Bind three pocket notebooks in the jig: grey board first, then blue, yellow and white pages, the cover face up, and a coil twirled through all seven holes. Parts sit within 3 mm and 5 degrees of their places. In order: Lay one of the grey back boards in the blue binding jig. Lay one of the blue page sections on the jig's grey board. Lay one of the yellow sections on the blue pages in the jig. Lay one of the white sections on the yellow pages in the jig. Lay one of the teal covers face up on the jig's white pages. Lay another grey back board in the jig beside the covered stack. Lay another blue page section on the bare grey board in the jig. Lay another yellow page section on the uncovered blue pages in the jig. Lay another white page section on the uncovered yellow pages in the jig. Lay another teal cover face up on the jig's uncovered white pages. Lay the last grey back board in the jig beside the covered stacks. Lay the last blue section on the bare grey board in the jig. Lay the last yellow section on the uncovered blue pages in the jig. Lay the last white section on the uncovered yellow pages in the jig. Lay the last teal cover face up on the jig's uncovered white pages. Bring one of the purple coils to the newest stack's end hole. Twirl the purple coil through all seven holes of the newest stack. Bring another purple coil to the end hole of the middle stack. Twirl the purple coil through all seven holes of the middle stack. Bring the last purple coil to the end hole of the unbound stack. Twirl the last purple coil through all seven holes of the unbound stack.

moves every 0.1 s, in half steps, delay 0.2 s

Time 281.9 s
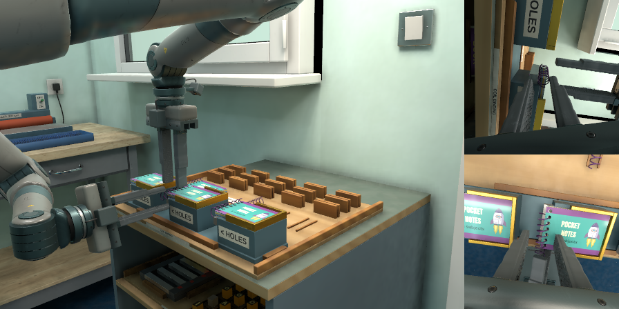C513 R467568466500600499569500427040e512473400 L462573459572500569480404521035e371568485

L500496498479500479500
R500498498502500498500 L500492498444500445500
L500490498414500417500e457526480
L498488498395500401500e452528476
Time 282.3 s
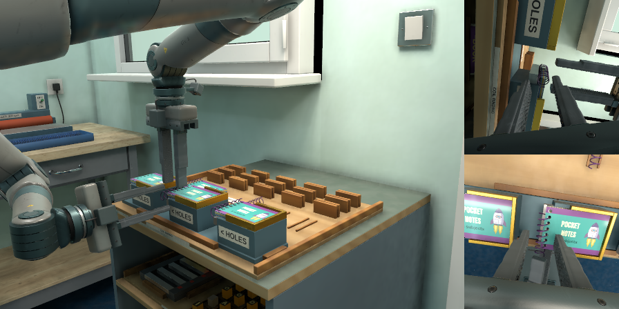C513 R467568466500600500569500427040e512473400 L462572459572500569471409531035e369570484

L496488501389500396500e450528475
L494488503386500393500e448528473
L493490505386500393500e448528471
L493492505386500393500e449526469
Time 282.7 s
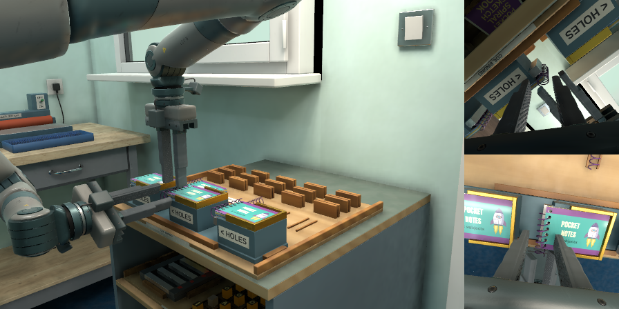C513 R467568466500600500569500427040e512473400 L462571460572501569435468569035e361574480

L493494505386500393500e449526469
L491498505386498393500e451524466
L491500507386498393500e453522464
L491502507386498395500e453522464
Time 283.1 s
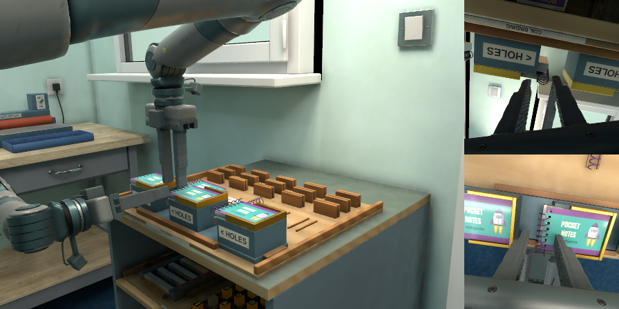C513 R467568466500600500569500427040e512473400 L461570461573500569441552562035e353579474

L493504505386500395500e454522462
L494506503386500393500e458522461
L496508501386500393500
L498510500386498393500e465520454
